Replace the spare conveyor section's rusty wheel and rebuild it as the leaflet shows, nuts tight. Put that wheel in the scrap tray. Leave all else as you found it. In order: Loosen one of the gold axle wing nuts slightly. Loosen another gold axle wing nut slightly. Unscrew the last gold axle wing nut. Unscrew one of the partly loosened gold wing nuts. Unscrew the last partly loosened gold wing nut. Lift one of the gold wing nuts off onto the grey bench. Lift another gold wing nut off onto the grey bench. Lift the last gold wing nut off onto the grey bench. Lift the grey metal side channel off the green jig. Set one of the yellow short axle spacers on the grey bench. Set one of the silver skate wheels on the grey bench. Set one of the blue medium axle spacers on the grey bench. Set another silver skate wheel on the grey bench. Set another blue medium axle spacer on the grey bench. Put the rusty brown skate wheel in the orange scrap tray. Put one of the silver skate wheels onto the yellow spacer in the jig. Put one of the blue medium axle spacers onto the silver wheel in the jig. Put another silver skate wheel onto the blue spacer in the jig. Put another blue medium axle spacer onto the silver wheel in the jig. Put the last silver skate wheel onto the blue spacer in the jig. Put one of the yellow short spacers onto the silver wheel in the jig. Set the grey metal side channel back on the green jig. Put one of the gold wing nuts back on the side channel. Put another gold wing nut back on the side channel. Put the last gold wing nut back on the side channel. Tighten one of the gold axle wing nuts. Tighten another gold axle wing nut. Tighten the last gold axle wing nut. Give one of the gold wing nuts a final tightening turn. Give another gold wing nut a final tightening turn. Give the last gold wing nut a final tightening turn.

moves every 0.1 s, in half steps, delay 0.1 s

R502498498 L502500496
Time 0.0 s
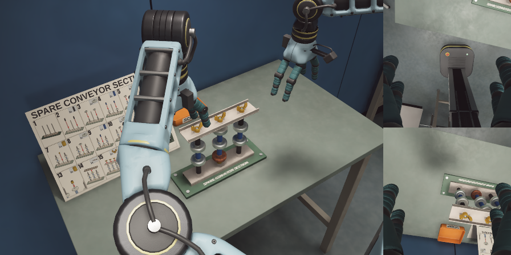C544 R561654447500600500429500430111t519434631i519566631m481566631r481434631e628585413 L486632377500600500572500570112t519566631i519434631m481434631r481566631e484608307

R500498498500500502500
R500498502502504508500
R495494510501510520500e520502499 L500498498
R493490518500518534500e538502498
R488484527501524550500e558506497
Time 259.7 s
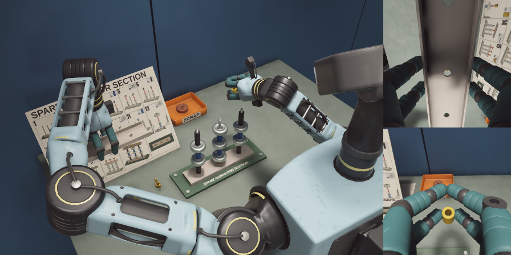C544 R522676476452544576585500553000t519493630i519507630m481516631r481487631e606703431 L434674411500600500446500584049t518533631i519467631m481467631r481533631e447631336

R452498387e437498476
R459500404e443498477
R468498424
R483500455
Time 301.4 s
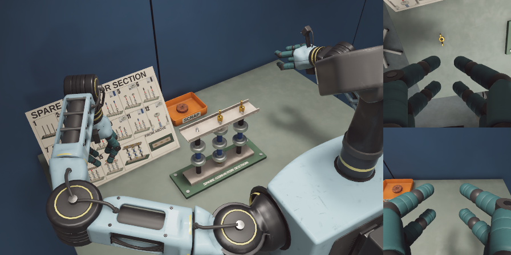C544 R566670505452544576585500553029t519477631i519523631m481524631r481477631e635700431 L431687412500600500593500537015t519516631i519484631m481484631r481515631e444642337

L492626492500482500500
L494628492502482500500
L494628494502484502500
L494624494502484502500e497526510
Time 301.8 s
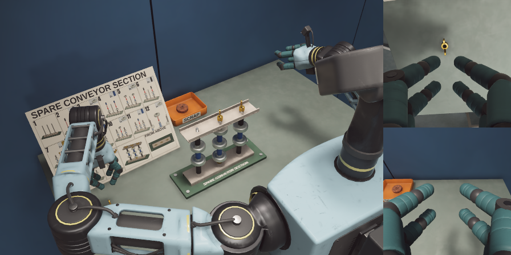C544 R566670505452544576585500553029t519477631i519523631m481524631r481477631e635700431 L429710411501600500589500547015t519516631i519484631m481484631r481515631e444649335

L494606496502486502500e501524514
L496582496502488500500
L498548496
hold
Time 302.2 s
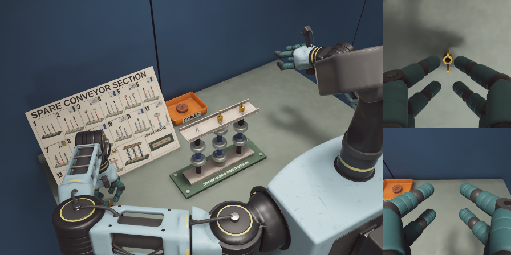C544 R566670505452544576585500553029t519477631i519523631m481524631r481477631e635701431 L428728410500600500584500554015t519516631i519484631m481484631r481515631e444653337

L502504498
hold
hold
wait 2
L502498500
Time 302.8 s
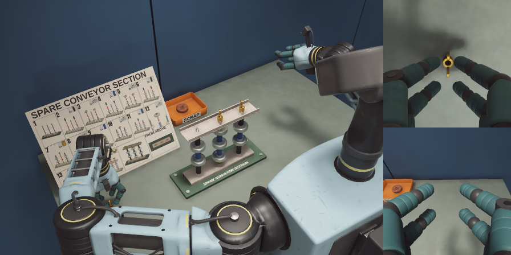C544 R566670505452544576585500553029t519477631i519523631m481524631r481477631e635701431 L428730410500600500584500554015t519516631i519484631m481484631r481515631e444654337

L504496500
hold
L504498500
hold
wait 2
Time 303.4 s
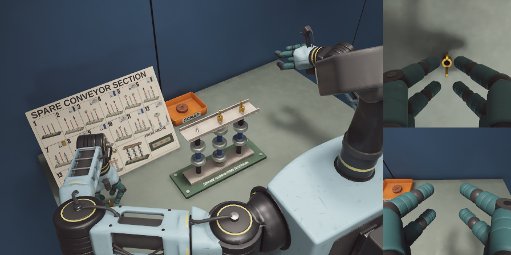C544 R566670505452544576585500553029t519477631i519523631m481524631r481477631e635701431 L428729410500600500584500554015t519516631i519484631m481484631r481515631e444654337

L502512498
L502528498
L500538498
L500538498
L500526498500500502500
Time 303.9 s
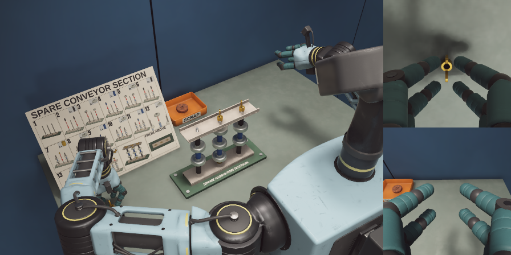C544 R566670505452544576585500553029t519477631i519523631m481524631r481477631e635701431 L428733410500600500584500554015t519516631i519484631m481484631r481515631e444656338

L502512498
hold
hold
hold
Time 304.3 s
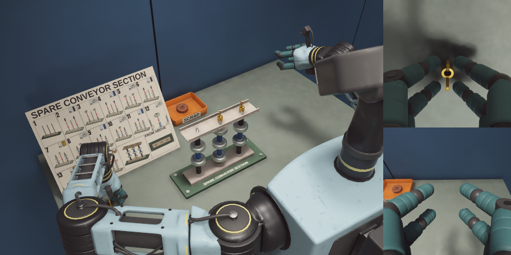C544 R566670505452544576585500553029t519477631i519523631m481524631r481477631e635701431 L428737410500600500584500554015t519516631i519484631m481484631r481515631e444657339

Lt500495500i500505500m500506500r500495500
hold
Lt500495500i500505500m500506500r500495500
Lt500495500i500505500m500506500r500495500
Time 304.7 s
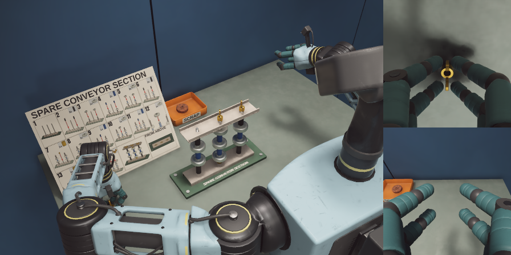C544 R566670505452544576585500553029t519477631i519523631m481524631r481477631e635701431 L428737410500600500584500554007t519512631i519488631m481489632r481512631e444657339

Lt500495500i500505500m500506500r500495500
Lt500495500i500505500m500505500r500495500
Lt500499499i500503499m500504498r500497499
Lt500495497i500509496m500510495r500491496
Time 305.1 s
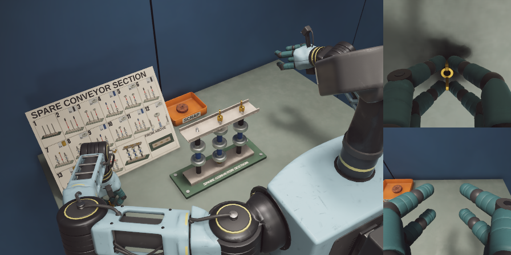C544 R566670505452544576585500553029t519477631i519523631m481524631r481477631e635701431 L428737410500600500584500554001t519508632i519491632m481492632r481509632e444657339

Lt500491495i500515492m500516491r500485492
Lt500490495i500516491m500517491r500484491
L502494498i500515492
L502474498
L502448498500498500500
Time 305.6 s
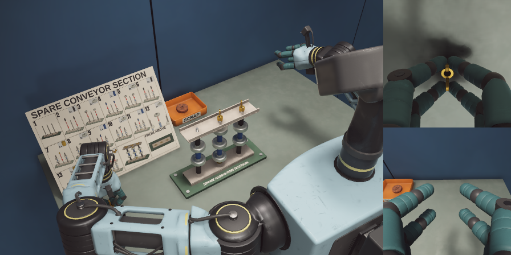C544 R566670505452544576585500553029t519477631i519523631m481524631r481477631e635701431 L428737410500600500584500554000t519507630i519493631m481493631r481508631e444657339

L504416500500488500500
L506392500500476500500
L508374502500462500500
L508368500498452500500
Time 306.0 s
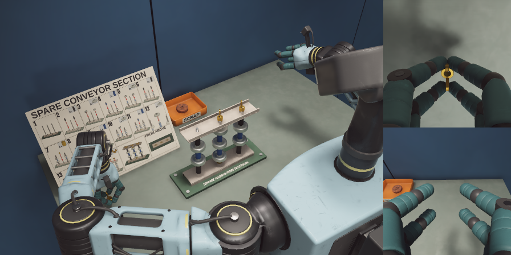C544 R566670505452544576585500553029t519477631i519523631m481524631r481477631e635701431 L428724410500600501581500559000t519507630i519492631m481493631r481508631e444653336

L510366503498446500500e502460502
L510366503498444498500e504456506
L510366503498444498500
L514368503498444500500
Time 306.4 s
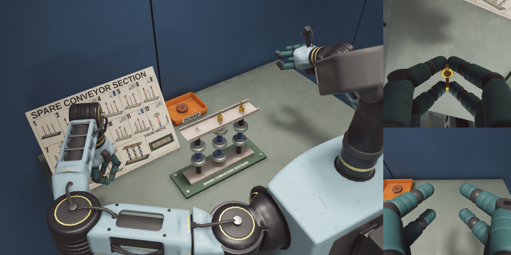C544 R566670505452544576585500553029t519477631i519523631m481524631r481477631e635700431 L429701411500600500559500581000t519507630i519492631m481493631r481508631e444647335

L525376509498444500500
L541392516498446500500
L565420528500448500500
L586450537500450500500
